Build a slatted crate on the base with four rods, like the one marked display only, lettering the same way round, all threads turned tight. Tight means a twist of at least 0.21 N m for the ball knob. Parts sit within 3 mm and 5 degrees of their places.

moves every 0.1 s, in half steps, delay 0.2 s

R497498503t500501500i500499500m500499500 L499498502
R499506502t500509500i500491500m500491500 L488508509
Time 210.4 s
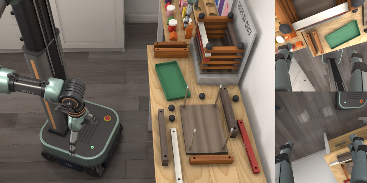C550 R453747404500600500535500594126t500425646i512574647m488574647e377671420 L564736562500600500465500406126t500575645i512426647m488426647e493704588

R499522502t500512500i500488500m500488500 L471522518
R497524503t500511499i500489499m500489499 L448542530
Rt500508499i500490499m500490499 L428558541
Rt500506500i500489500m500489500 L412570551
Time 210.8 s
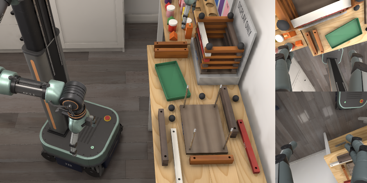C550 R453751404500600500535500594108t500437646i512562647m488562647e377676422 L559740564500600500465500406126t500575645i512426647m488426647e488708591

Rt500506500i500488500m500488500 L407576555
R499496504t500506500i500488500m500488500 L404578553
Rt500507500i500488500m500488500 L406578553
Rt500508500i500488500m500488500 L406578553
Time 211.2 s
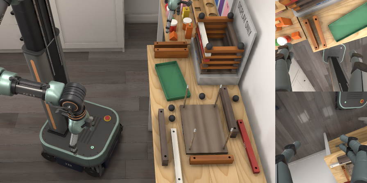C550 R453751404500600500535500594089t500444646i512550647m488550647e377676422 L542754573500600500465500406126t500575645i512426647m488426647e473715600

Rt500509500i500488500m500488500 L406578553
Rt500509500i500488500m500488500 L406576551
Rt500509500i500489500m500489500 L402578552
Rt500509500i500495500m500495500 L401578550
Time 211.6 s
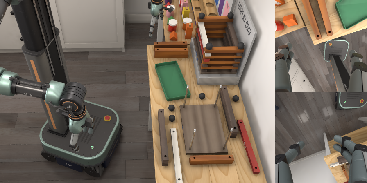C550 R453751404500600500535500594065t500453646i512535647m488535647e377677423 L523770584500600500465500406126t500575645i512426647m488426647e453718613

Rt500512500i500496500m500496500 L401578550
Rt500512500 L405574547
Rt500503499i500496499m500496499 L400576546
Rt500512496i500488497m500488497 L400576546
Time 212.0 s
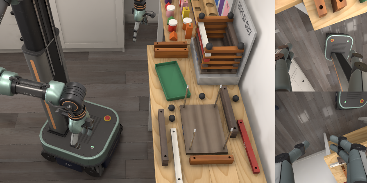C550 R453751404500600500535500594042t500468646i512527647m488527647e377677423 L501788595500600500465500406126t500575645i512426647m488426647e430714626

Rt500505499i500497499m500497499 L400574544
Rt500513497i500493498m500493498 L400574544
Rt500498502i500506502m500506502 L399572542
Rt500496502 L397574541
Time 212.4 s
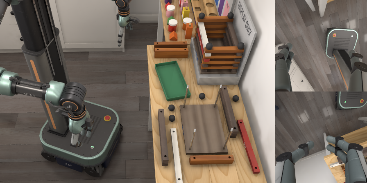C550 R453751404500600500535500594028t500476644i512520645m488520645e377677423 L483802602500600500465500406126t500575645i512426647m488426647e419709629

L394574539
Rt500497501 L399572540
L397574541
L401572540
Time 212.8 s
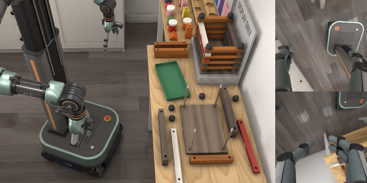C550 R453751404500600500535500594035t500474645i512525647m488525647e377677423 L462817610500600500465500406126t500575645i512426647m488426647e409704630

L404568537
L419556531
L442542523
L467524515
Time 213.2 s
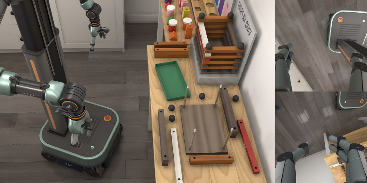C550 R453751404500600500535500594036t500473646i512526647m488526647e377677423 L439833619500600500465500406126t500575645i512426647m488426647e406703627

hold
hold
L500500502
hold
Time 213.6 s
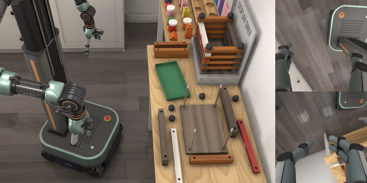C550 R453751404500600500535500594036t500473646i512526647m488526647e377677423 L435836620500600500465500406126t500575645i512426647m488426647e406704626

hold
hold
R500496502
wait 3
B500498502
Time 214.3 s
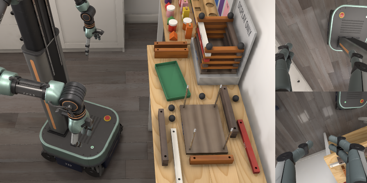C550 R453750404500600500535500594036t500473646i512526647m488526647e377677423 L435836621500600500465500406126t500575645i512426647m488426647e406704626

B501494509
B503488519
B505482529
B507476538
B509470547
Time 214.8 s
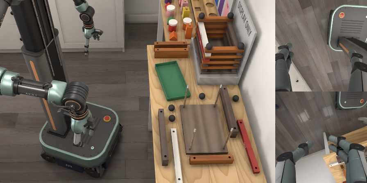C550 R456750404500600500533500594036t500473646i512526647m488526647e380677420 L433836620500600500467500406126t500575645i512426647m488426647e404704624

B511465554
B512460561
B513456568
B514453574
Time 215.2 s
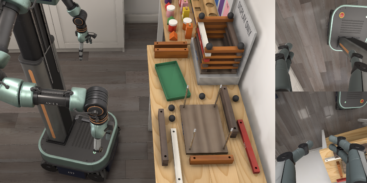C550 R474750399500600500521500598036t500473646i512526647m488526647e396677405 L423836610500600500479500402126t500575645i512426647m488426647e394704611

B516451578
B517449581
R502500502 L502500500 B518446586
B518445588
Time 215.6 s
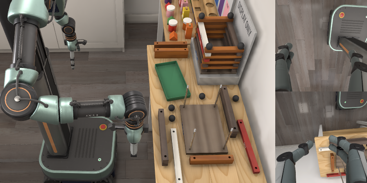C550 R507750395500600500497500600036t500473646i512526647m488526647e435677381 L409836589500600500503500400126t500575645i512426647m488426647e379704579

B518445587
B517447583
B517447583
B517450580
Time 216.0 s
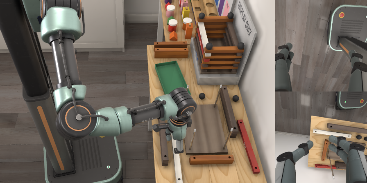C550 R538751399500600500476500597036t500473646i512526647m488526647e466677371 L400836567500600500524500403126t500575645i512426647m488426647e374704555

B516452577
B514457569
B512460563
B511465556
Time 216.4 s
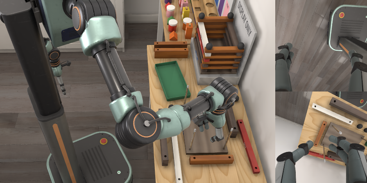C550 R573751413500600500452500588036t500473646i512526647m488526647e514677368 L397836539500600500548500412126t500575645i512426647m488426647e374704518

B509469549
B507474541
B505479532
B504486522
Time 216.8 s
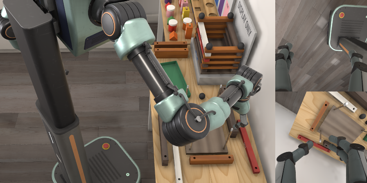C550 R592751426500600500439500579036t500473646i512526647m488526647e539677371 L398836523500600500561500421126t500575645i512426647m488426647e379704500

B502492513
hold
hold
hold
